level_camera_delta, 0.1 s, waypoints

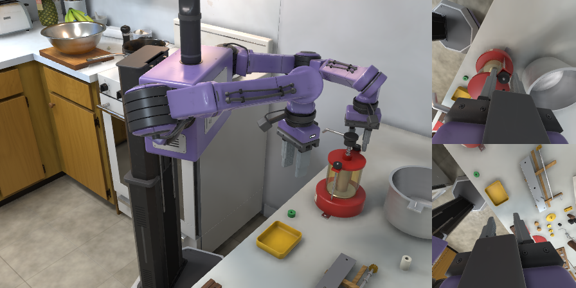R 189 562 840, 0 100 0, 49 0 -87, 41. L 432 658 1099, 0 100 0, 97 0 -24, 32. Base. Camera 1662, 0 51 86, 100 0 0

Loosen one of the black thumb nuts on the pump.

R500500500 L500500500500496500468 B500500500
